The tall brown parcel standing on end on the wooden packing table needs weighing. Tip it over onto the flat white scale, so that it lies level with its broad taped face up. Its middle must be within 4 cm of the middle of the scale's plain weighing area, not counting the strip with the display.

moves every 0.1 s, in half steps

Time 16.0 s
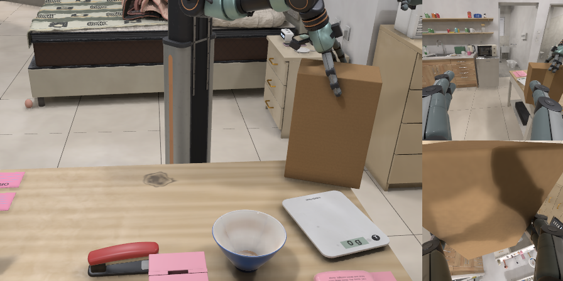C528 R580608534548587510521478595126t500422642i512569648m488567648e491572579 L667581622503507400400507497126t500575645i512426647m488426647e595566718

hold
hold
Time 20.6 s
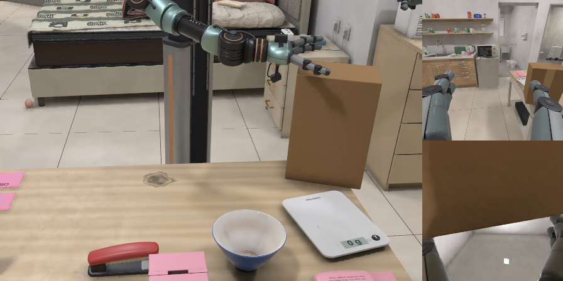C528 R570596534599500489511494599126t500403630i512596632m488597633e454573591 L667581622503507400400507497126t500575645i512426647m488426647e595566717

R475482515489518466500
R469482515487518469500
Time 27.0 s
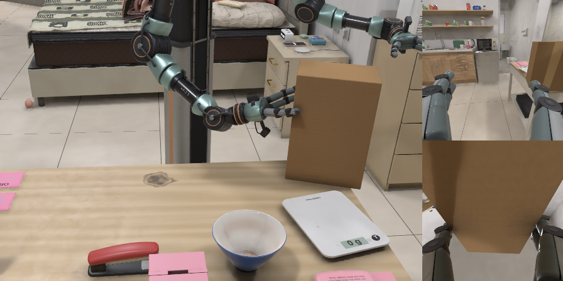C528 R558628538589462473529500596126t500425645i512570647m488567648e454613602 L667619622503507400400507497126t500575645i512426647m488426647e595604717

Ri500477506m500475504
Rm500475504
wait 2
R500496496502500500500
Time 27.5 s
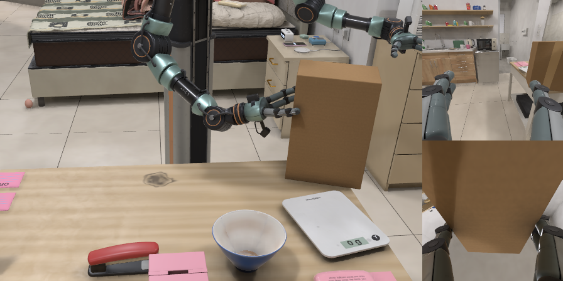C528 R558628538589463473529500596126t500425645i512570647m488567648e454613602 L667619622503507400400507497126t500575645i512426647m488426647e595604717

R498496492506500498500
R497492484510500496500
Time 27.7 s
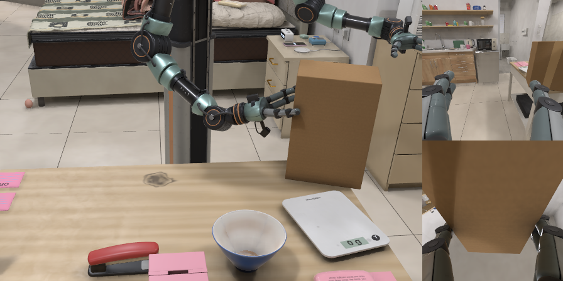C528 R558628537588463472529498596126t500425645i512571647m488567648e454613602 L667619622503507400400507497126t500575645i512426647m488426647e595604717

R495490476512500496500
R493490470516500497500
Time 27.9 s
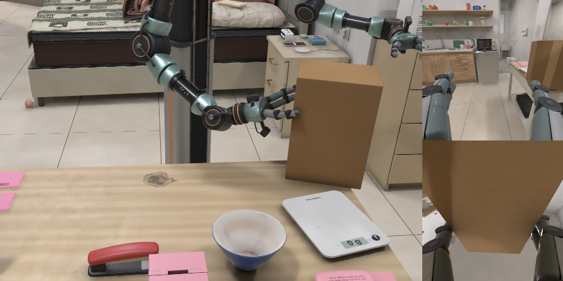C528 R557627534588463471529493595126t500425645i512571647m488567648e454613600 L667619622503507400400507497126t500575645i512426647m488426647e595604717

R491490464522500495500
R490490458524500493500
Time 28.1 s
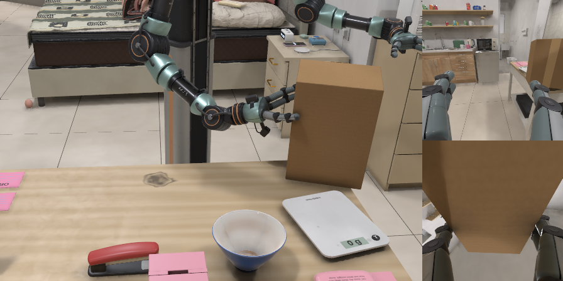C528 R556626530588464468528485595126t500425645i512571647m488567648e453612598 L667619622503507400400507497126t500575645i512426647m488426647e595604717

R488490451528500493500
R486494447530502493500
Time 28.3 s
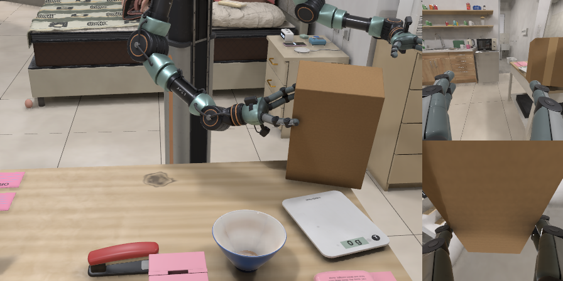C528 R555626524587466464528474592126t500425645i512571647m488567648e453611596 L667619622503507400400507497126t500575645i512426647m488426647e595604717

R486496445532502493500
R486500445532500491500
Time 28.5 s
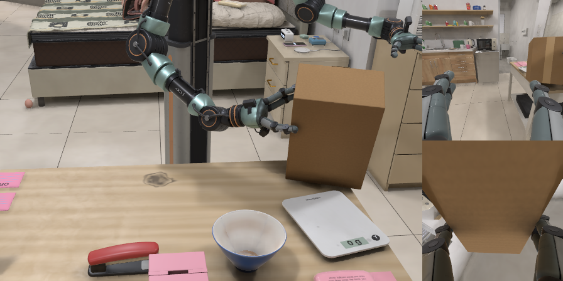C528 R553626518586468460527463589126t500425645i512570647m488567648e452611593 L667619622503507400400507497126t500575645i512426647m488426647e595604717

R486504445530500491500t500530507m500474504
R486506445530502493500
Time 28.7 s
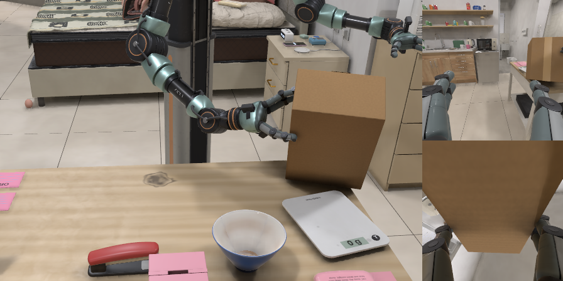C528 R552626512585470456526452584126t500425645i512570647m488567648e452610590 L667619622503507400400507497126t500575645i512426647m488426647e595604717

R486510445532502493500
R486514447532500493500
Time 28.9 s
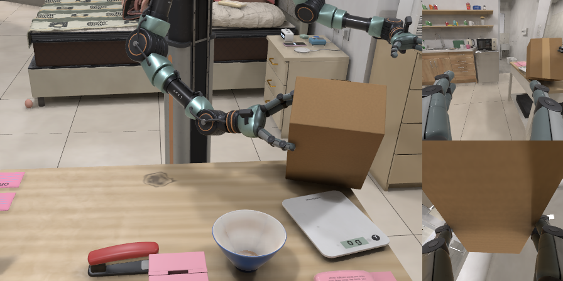C528 R551628506584474453525441577126t500425645i512570647m488567648e453609587 L667619622503507400400507497126t500575645i512426647m488426647e595604717

R486516447530500493500
R488518451528500493500
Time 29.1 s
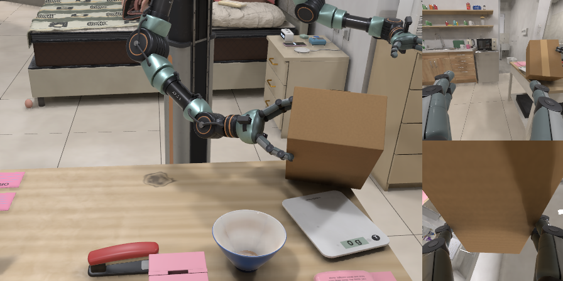C528 R549631500583477450523432570126t500425645i512570647m488567648e454609584 L667619622503507400400507497126t500575645i512426647m488426647e595604717

R488522453530502493500
R488526455530502493500
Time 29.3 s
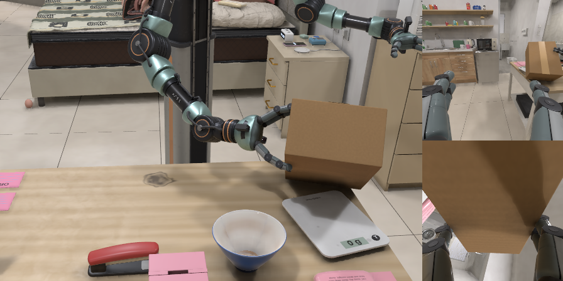C528 R548634494582481447522424561126t500425645i512570647m488567648e455608582 L667619622503507400400508497126t500575645i512426647m488426647e595604717

R490528460528500493500
R492530460530500493500
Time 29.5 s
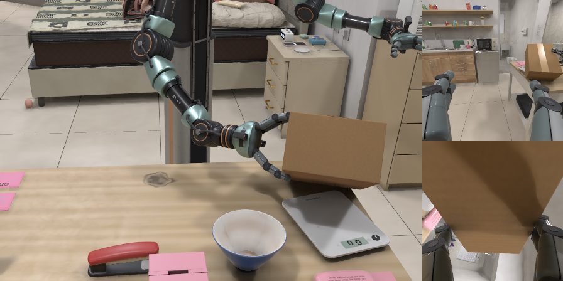C528 R547637490582485445519417552126t500425645i512570647m488567648e458608580 L667619622503507400400508497126t500575645i512426647m488426647e595604717

R492534462530500493500
R491534466528500493500
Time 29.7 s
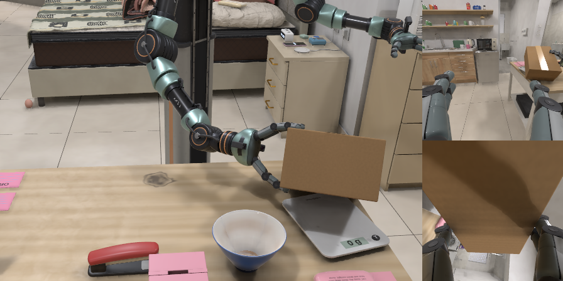C528 R546642485582489443517410541126t500424645i512570648m488567648e460607577 L667619622503507400400507497126t500575645i512426647m488426647e595604717

R493534470528500493500
R493530474528500493500
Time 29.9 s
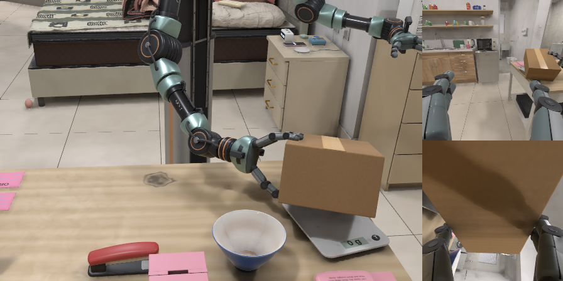C528 R545646482581494442514406531126t500424644i512569648m488566648e464607575 L667619622503507400400508497126t500575645i512426647m488426647e595604718

R493526476526500493500
R493524480524500493500i500480505
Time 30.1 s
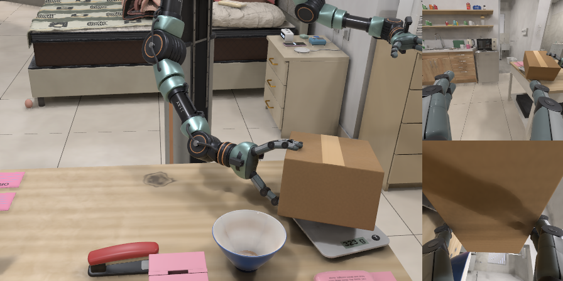C528 R544649479581497442512403521126t500424644i512569648m488566648e467606573 L667619622503507400400507497126t500575645i512426647m488426647e595604718

R495520484520500495500
R495518486518500495500
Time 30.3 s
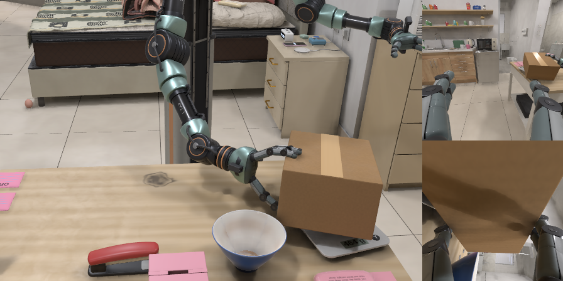C528 R544652477581500442510401514126t500424644i512569648m488566648e469606571 L667619622503507400400507497126t500575645i512426647m488426647e595604718

R496516488514500497500
R496512492512500496500
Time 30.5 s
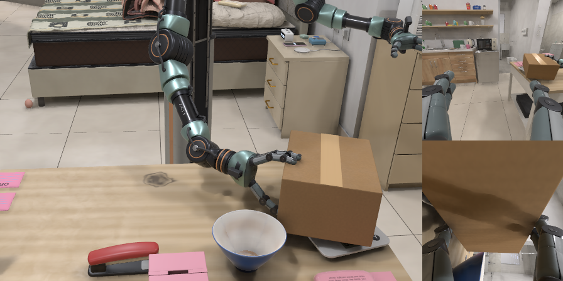C528 R544654475582503442509401508126t500424644i512569648m488566648e472605569 L667619622503507400400508497126t500575645i512426647m488426647e595604718

R496510496510500496500
R496506496506500498500
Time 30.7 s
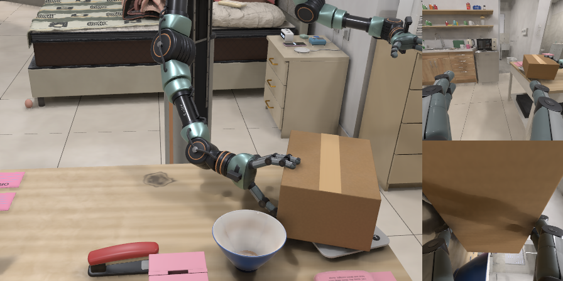C528 R543656475582504442508400503126t500424644i512569648m488566648e473604568 L667619622503507400400507497126t500575645i512426647m488426647e595604718

R498504498504500498500
R498502498
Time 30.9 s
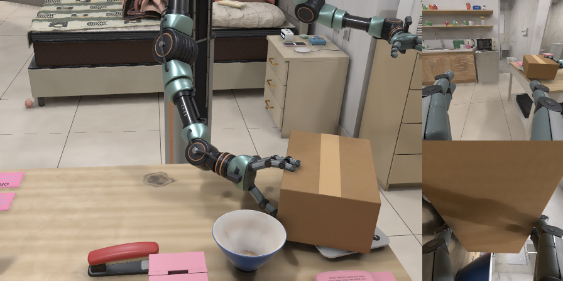C528 R543657474582505442507400502126t500424644i512569648m488566648e475604567 L667619622503507400400507497126t500575645i512426647m488426647e595604718

R498502500502502500500
R498500500502502500500
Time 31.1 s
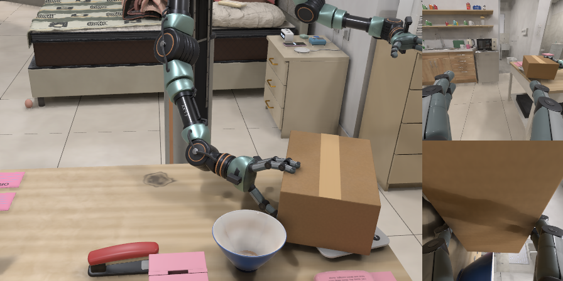C528 R543657474581506442507400500126t500424644i512569648m488566648e476603566 L667619622503507400400507497126t500575645i512426647m488426647e595604718

R498500500500500500500
R498500500
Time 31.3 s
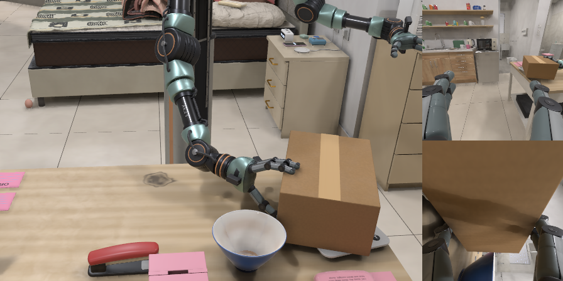C528 R543658474581506442506400499126t500424644i512569648m488566648e476603566 L667619622503507400400508497126t500575645i512426647m488426647e595604718

hold
hold
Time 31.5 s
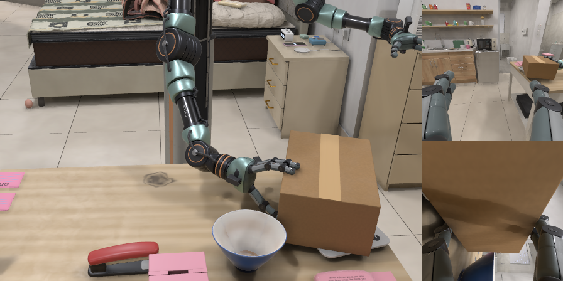C528 R543658474582506442506400499126t500424644i512569648m488566648e477603565 L667619622503507400400507497126t500575645i512426647m488426647e595604718

hold
Rt500499500i500510497m500508499
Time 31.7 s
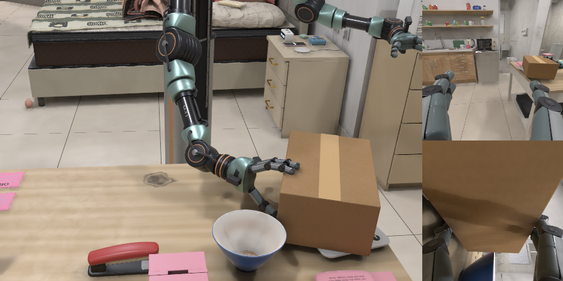C528 R543658474582506442506400499126t500424644i512569648m488566648e477603565 L667619622503507400400507497126t500575645i512426647m488426647e595604718

Rt500499500i500518492m500516494
Rt500501500i500519490m500519491
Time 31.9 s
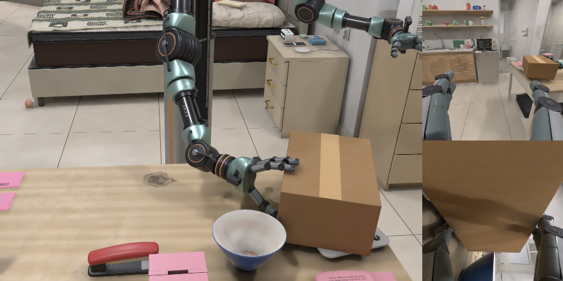C528 R543658474581506442507400499126t500423645i512582643m488577645e477603565 L667619622503507400400507497126t500575645i512426647m488426647e595604718

Ri500518489m500519490
R498498502502500500500i500516489m500517490
